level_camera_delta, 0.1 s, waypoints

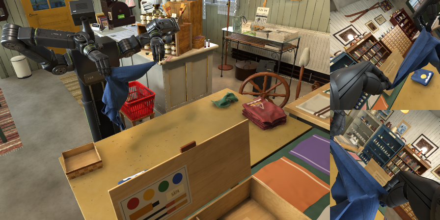R -286 418 1046, 27 92 -28, 66 -39 -65, 0, tips 14 33 104, 18 44 106, 3 40 106, -10 38 102, -23 40 92. L -76 417 1173, 3 92 -39, -9 39 92, 0, tips 10 -41 102, 18 -39 104, 3 -43 106, -11 -38 102, -23 -40 92. Base. Camera 888, -4 52 86, 100 8 0

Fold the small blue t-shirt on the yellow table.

R500483500t505538475i497474486m502486491r500501500l500500500 L500483500501500500500t509467476i497520488m502513493r500499500 B500500500
